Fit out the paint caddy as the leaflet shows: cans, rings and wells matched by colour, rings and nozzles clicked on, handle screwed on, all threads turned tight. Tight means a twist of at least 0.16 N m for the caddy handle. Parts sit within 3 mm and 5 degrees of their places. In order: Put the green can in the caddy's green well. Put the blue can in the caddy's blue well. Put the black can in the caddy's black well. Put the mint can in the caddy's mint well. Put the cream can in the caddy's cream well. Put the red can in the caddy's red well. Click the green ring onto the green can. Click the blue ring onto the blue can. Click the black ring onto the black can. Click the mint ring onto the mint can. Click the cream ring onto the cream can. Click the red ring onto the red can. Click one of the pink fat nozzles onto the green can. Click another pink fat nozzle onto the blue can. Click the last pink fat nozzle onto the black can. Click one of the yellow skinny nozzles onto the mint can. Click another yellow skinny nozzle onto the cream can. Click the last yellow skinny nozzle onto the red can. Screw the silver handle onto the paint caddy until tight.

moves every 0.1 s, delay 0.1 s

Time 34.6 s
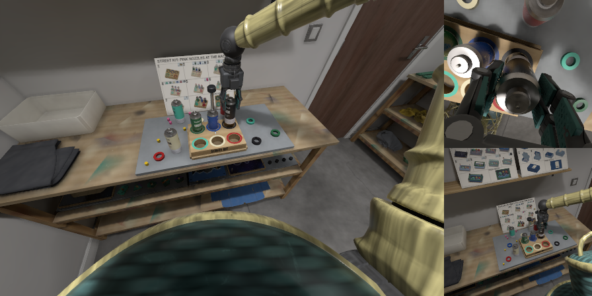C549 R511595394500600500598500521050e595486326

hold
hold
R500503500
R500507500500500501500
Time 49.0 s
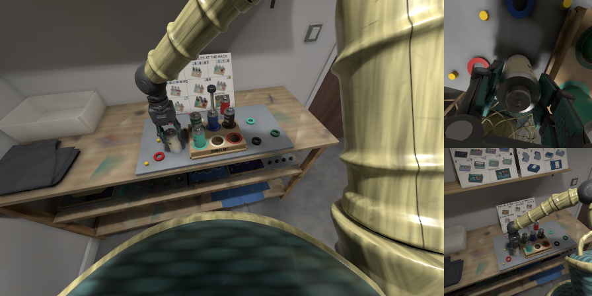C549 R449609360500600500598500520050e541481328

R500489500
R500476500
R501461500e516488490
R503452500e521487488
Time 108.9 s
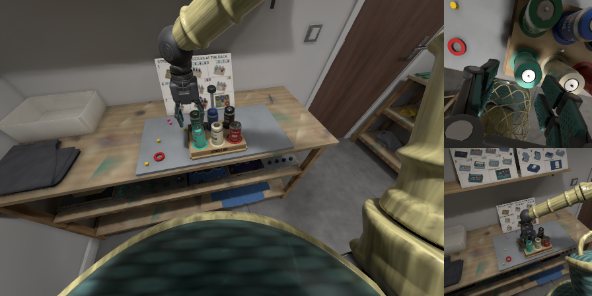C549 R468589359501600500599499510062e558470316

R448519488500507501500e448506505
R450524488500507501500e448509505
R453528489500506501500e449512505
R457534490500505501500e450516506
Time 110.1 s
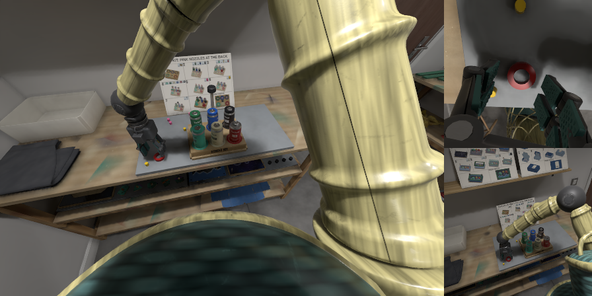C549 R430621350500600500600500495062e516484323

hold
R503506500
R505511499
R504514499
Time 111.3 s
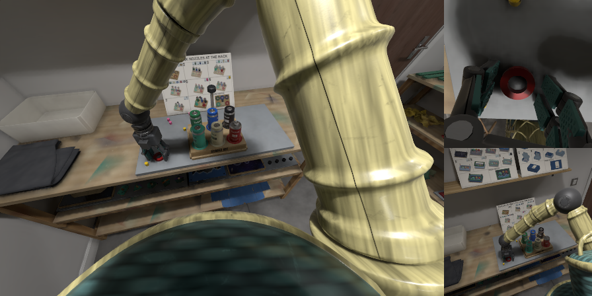C549 R432629350500600500600500495062e513486324

hold
hold
hold
hold
R500489500
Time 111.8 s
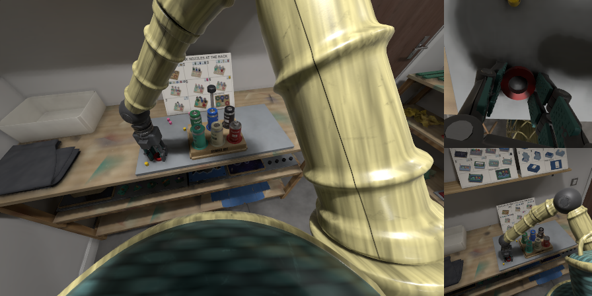C549 R432629350500600500600500494043e513487324

R501476500
R502461500e520483492
R505452501e526480491
R513449505e532479490
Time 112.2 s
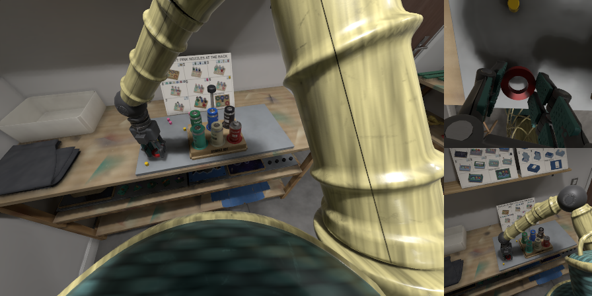C549 R433617350500600500600500494043e521479321

R522451507500499500500e538480491
R533459510500497499500e544483493
R541466512500496499500e547487496
R546474514500495499500
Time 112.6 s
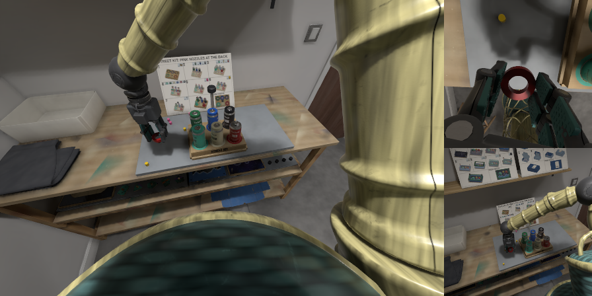C549 R444597354500600501600500497043e540472317

R550479515499494499500
R552484515499495499500e551496499
R552486517500495500500e551499499
R553489517500495499500e549501497
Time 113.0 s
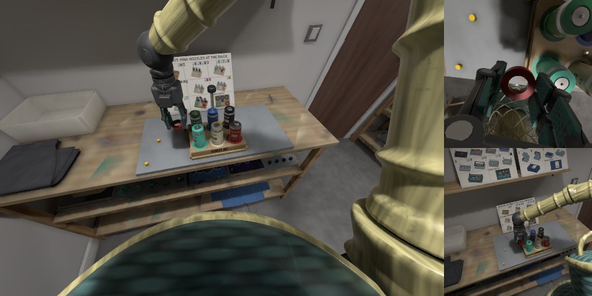C549 R465588360499600500600501505043e562470316

R553492516500495499500e548503496
R553495516500495499500e547504496
R554498517500495499500e546506496
R554500517500495499500e545508496
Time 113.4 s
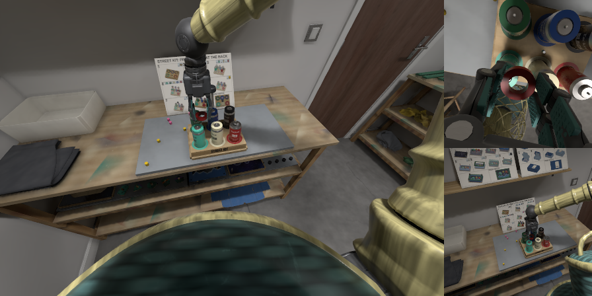C549 R488585367499600500599501513043e584472314

R553502516500495499500e543510495
R547504514500496499500e536510495
R539507512500497499500e528509497
R525510508e516507500
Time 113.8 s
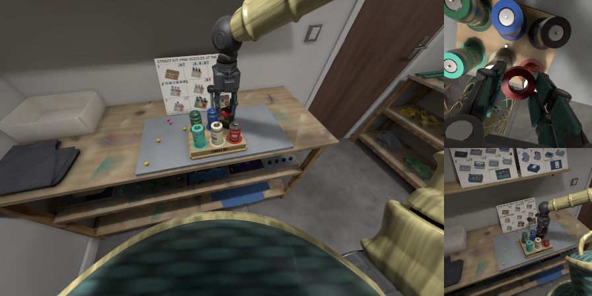C549 R510585374499600500598501519043e600476312

R513511504e506505502
R504507501
R501502500
hold
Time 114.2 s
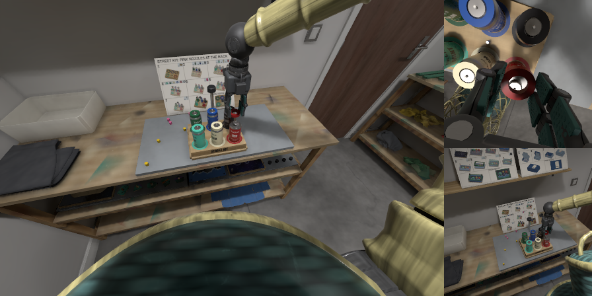C549 R515589375500600500598500520043e602477313

hold
R501504493
R503507486
R503507485
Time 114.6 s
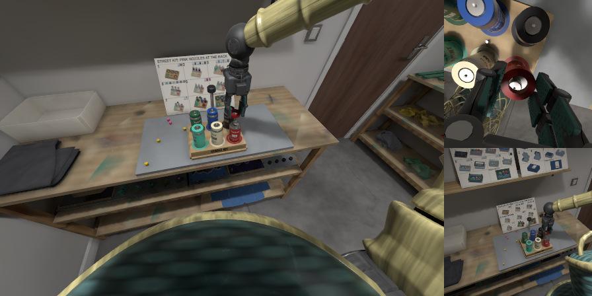C549 R516590373500600500598500520043e603476311

R503506489
R501507494
R500507498
R500507500
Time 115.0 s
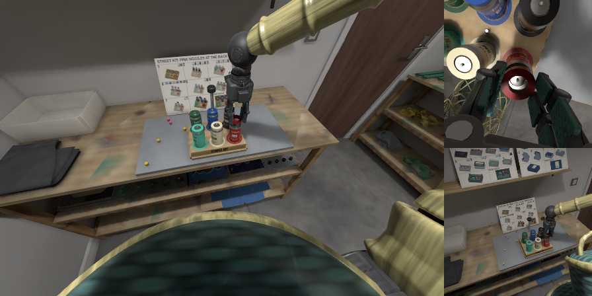C549 R517593369500600500598500520043e603476311

R500508500e500504505
R500509500e500504506
R500510500e498503505
R499510499e497502505
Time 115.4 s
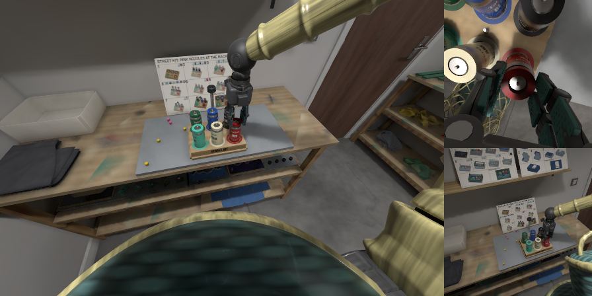C549 R517597370500600500598500520043e603478313

R499510499e497503505
R500510500
hold
hold
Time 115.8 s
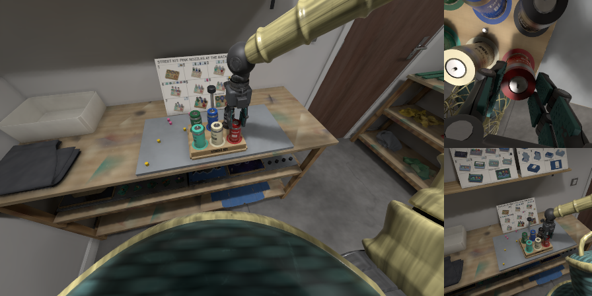C549 R517598370500600501598500520043e602478314

R500506499
R500502499
R500499500
R500496500
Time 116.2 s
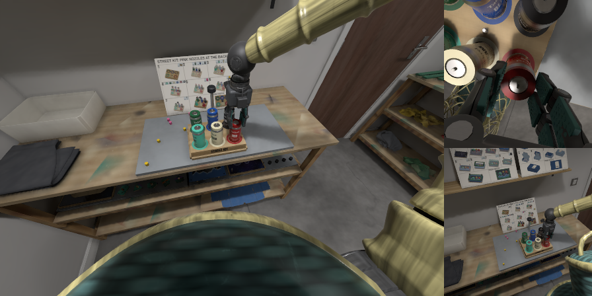C549 R517597369500600500598500520043e602477313

hold
R500497499
hold
hold
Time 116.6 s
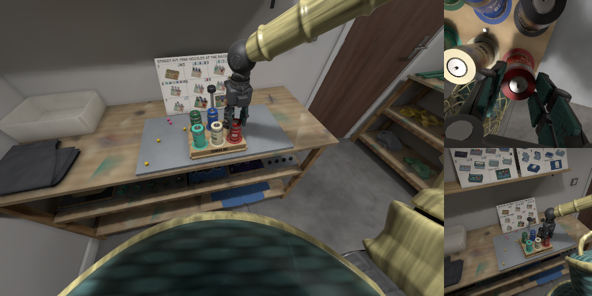C549 R517597369500600500598500520043e603477312

R500501500
R500503500500500500513
hold
hold
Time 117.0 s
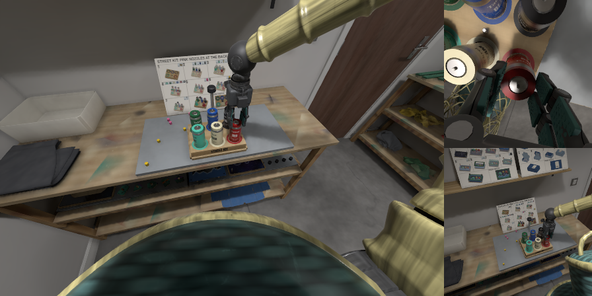C549 R517598370499600500598500520054e603477313

hold
hold
hold
R498490500
R495480502
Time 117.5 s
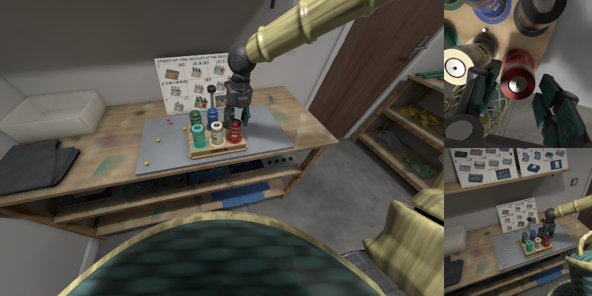C549 R517597369500600500598500520056e603477312

R482475508500499500500e490497502
R467477516500498499476e478499512
R457486522500496499500
R452495523500494500500
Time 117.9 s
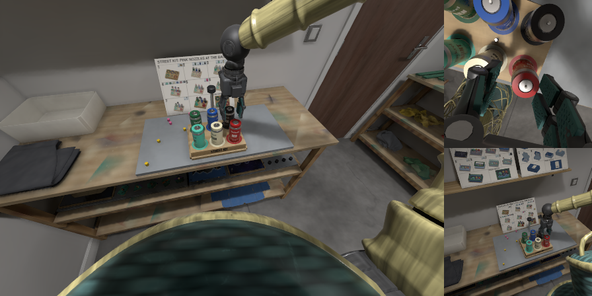C549 R507587374500600500597500522048e594476316

R451499523500493500500e461510527
R452502524500493500500
R452505525500493501500
R451506524501493501500e460516525
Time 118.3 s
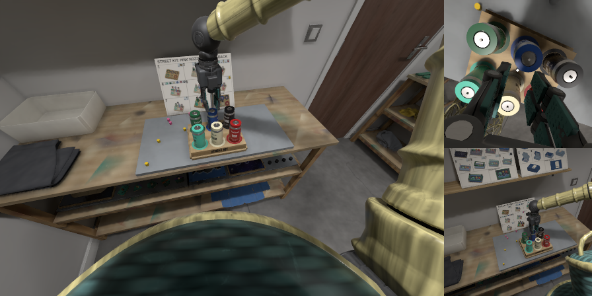C549 R486587385501600499595499532032e576481328

R452508523501494501500e460519524
R453510523501494501500e459521523
R453512524501493500500e458523522
R453514524501493500500
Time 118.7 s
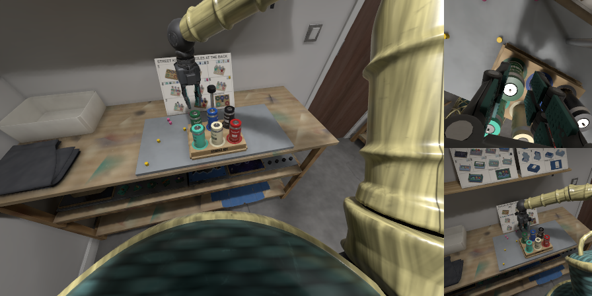C549 R465590395500600500591500541032e558490338

R454516523500493501500
R454518522501493501500
R455520522501493500500e458532516
R455522522501494500500e459536516
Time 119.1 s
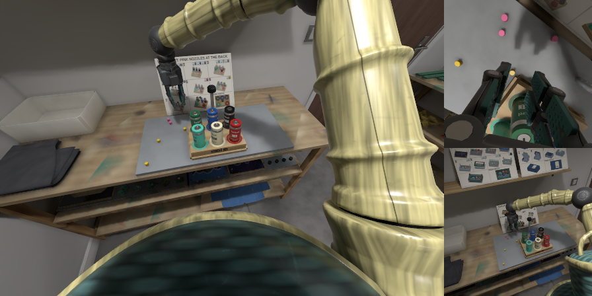C549 R445597405500600499586500551032e539503346

R460528521501495501500
R466534518
R476536512501498500500
R486535507
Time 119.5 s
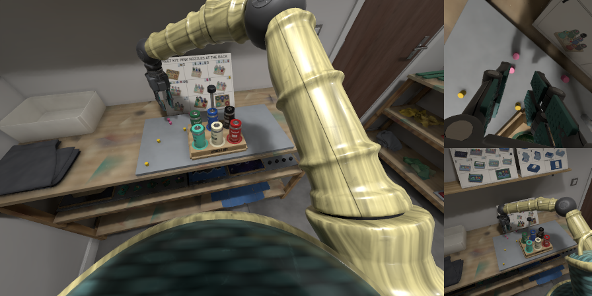C549 R429610414500600499583500556032e523518351

R494527504
R499518501e500510504
R500509500
hold
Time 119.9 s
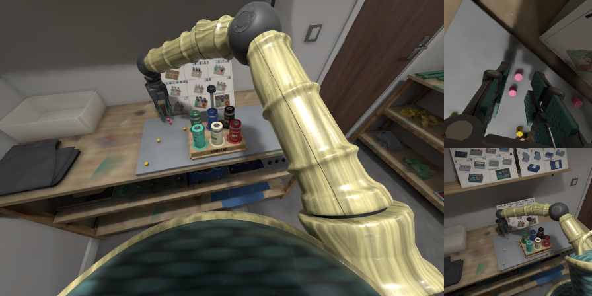C549 R426620415501600499582500557032e521524353

hold
hold
R502506499
R503512499
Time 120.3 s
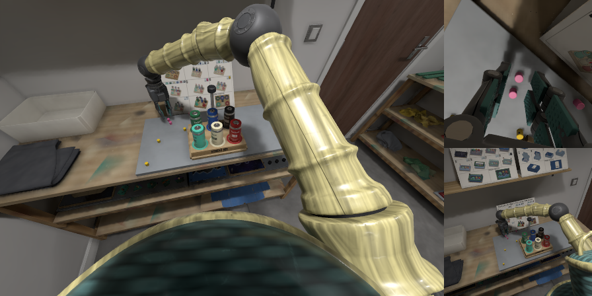C549 R426621415500600500582500557032e521524353

R502514499
R500514499
R500512499
R500509500
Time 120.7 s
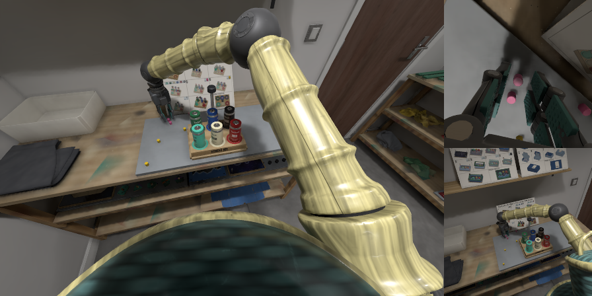C549 R427627414500600500582500557032e520526354

R500504500
hold
R500499500500500501468
hold
